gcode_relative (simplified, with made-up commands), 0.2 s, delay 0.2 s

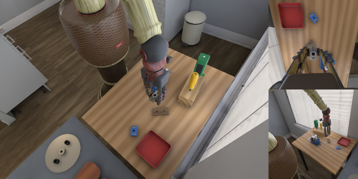R 607 -141 141, -1 1 -100, -100 -7 1, 49. Camera 840 -403 737, -46 31 -83, 71 70 -13

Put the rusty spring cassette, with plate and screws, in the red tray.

G91 G1 X22.7 Y-30.5 Z-13.2 A0.0 B0.0 C0.0 S39.5
